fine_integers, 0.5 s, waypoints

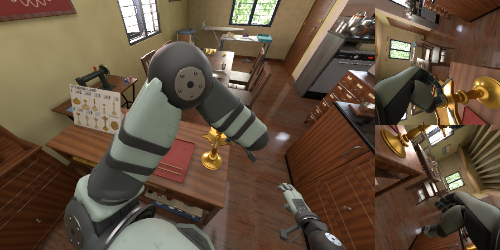R 466 -219 950, 43 -1 -90, 78 50 37, 52, tips 13 7 104, 18 71 105, 4 71 105, -11 72 102. L 514 79 1097, 4 40 -92, -100 10 0, 0, tips 14 -31 90, 16 -45 91, 6 -37 57, -8 -35 51. Base. Head 33 46. Camera 122 41 1548, 58 38 -72, 54 -84 0
46647,-21880,95012,13668,23698,2932,5177,1270,692,10435,1767,7128,10543,368,7130,10494,-1068,7166,10238,51355,7900,109662,-18871,20819,3986,0,1385,-3129,9009,1585,-4491,9111,569,-3711,5669,-848,-3487,5081,0,0,0,5698,8026

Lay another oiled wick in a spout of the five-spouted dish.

46656,-21906,94989,13664,23702,2920,5165,1286,703,10429,1768,7115,10486,370,7134,10490,-1083,7116,10229,51411,8683,107609,-18874,20806,3980,42,1367,-3240,8983,1638,-4340,9003,568,-3714,5684,-850,-3485,5089,-6,15,1,5694,8026
